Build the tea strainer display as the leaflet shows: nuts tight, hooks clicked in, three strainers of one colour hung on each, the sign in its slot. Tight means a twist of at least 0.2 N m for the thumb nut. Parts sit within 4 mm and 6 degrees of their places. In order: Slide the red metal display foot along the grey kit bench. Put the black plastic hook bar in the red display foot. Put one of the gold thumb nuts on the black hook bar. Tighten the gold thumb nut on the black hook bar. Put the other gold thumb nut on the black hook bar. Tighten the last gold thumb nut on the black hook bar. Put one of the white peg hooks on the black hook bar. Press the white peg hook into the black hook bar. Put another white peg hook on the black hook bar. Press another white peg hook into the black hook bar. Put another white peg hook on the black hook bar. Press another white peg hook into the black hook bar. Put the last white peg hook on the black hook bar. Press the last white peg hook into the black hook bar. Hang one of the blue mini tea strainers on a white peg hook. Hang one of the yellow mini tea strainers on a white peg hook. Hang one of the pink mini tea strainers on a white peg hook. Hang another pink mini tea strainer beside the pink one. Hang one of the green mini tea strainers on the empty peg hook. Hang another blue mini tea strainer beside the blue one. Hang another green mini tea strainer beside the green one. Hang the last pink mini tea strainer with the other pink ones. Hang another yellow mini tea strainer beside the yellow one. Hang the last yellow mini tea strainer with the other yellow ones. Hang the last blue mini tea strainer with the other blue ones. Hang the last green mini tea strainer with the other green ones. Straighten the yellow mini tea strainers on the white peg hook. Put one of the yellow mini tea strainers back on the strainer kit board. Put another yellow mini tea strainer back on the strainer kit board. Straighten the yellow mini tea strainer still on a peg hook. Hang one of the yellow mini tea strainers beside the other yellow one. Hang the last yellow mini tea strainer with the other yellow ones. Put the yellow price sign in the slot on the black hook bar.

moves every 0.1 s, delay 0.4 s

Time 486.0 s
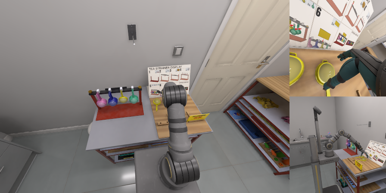C547 R557666396500600500569500572081t513492604i518588605m503588605e531570315 E492547

R501521499
R500514499
R500508500
hold
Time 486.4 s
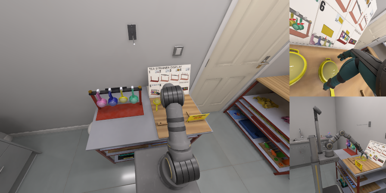C547 R557672396500600500569500572081t513492604i518588605m503588605e529573318 E492547

Rt500506501i500495501m500497501
Rt500508501i500493501m500494501
Rm500494500
R500500500t500505500i500496500m500495500
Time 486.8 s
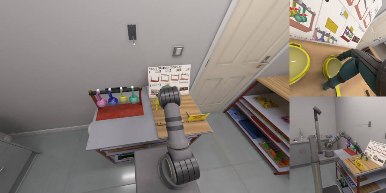C547 R557678396500600500569500573081t513492604i518588605m503588605e528576320 E492547

Rt500504500i500497500m500495500
Rt500504500i500496500m500495500
Rt500499500i500501500m500495500
Rm500495500
